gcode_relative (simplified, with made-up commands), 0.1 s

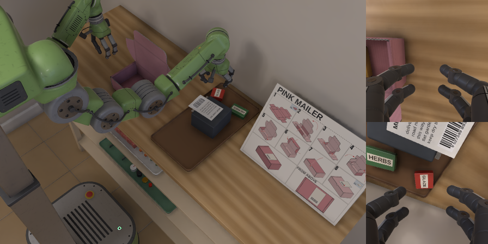R 687 -210 993, 21 13 -97, -49 87 1, 61, tips 18 -39 147, 18 38 146, -18 39 146, -18 -38 147. L 479 234 975, 0 -17 -98, 0 98 -17, 38, tips 18 27 147, 18 -27 146, -18 -27 146, -18 27 147. Base. Camera -137 -885 2110, 42 44 -80, 72 -69 0

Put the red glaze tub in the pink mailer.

T1 G91 G1 X2.4 Y0.1 Z0.0 A0.0 B0.0 C0.0 S61.3
T2 G91 G1 X0.0 Y0.0 Z0.0 A0.0 B0.0 C0.0 S37.6
